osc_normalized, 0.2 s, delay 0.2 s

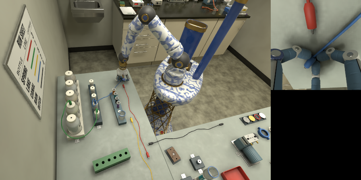R 111 -374 799, -7 -3 -100, 12 -99 2, 15, tips 0 -19 132, 9 5 132, -15 8 132. Base. Camera 920 17 1706, -64 -20 -74, -43 89 13

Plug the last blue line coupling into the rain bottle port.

[0.000, 0.000, 0.000, 0.000, 0.000, 0.000, 0.84, 0.000, 0.000, 0.000, -0.008, -0.010, 0.003, 0.000, 0.000, 0.000, 0.000, 0.000, 0.000]
